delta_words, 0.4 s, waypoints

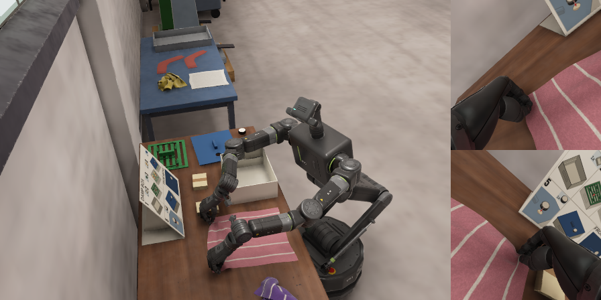R -171 1340 1328, 1 100 0, -99 1 -15, 0, tips 14 39 125, 24 50 126, 5 51 126, -12 47 122, -27 49 109. L -129 1340 1069, 0 100 0, 99 0 16, 0, tips 13 -41 123, 20 -48 125, 4 -48 124, -12 -47 122, -28 -49 110. Base. Camera 1356, -4 58 81, 100 7 0

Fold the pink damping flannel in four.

R right 14 up 21 away 1 tipaway 0t503523491i496487494m500494497r500501500l500500500 L right 14 up 22 away 4 tipaway 0 open 1t504484493i499511495m501503498r500499500l501499500 B500500500
